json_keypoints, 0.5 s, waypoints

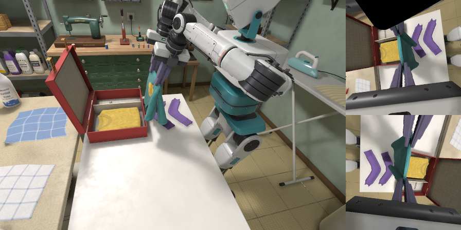R 476 -58 301, 26 0 -97, 97 1 26, 7. L 474 69 304, 25 -26 -93, -97 -1 -26, 7. Base. Camera 618 729 681, -24 -74 -63, -96 26 7
{"right": {"points": [444.8, -58.2, 417.3, 463.0, -57.8, 297.9, 488.8, -57.6, 304.8]}, "left": {"points": [444.3, 99.8, 416.4, 461.3, 68.9, 300.9, 487.2, 69.1, 307.8]}, "base": [0.0, 0.0, 0.000]}

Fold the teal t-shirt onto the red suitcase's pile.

{"right": {"points": [457.5, -61.8, 424.5, 480.9, -61.6, 306.0, 506.8, -61.5, 314.2]}, "left": {"points": [458.9, 95.1, 422.7, 480.5, 64.1, 307.9, 506.9, 64.1, 316.2]}}
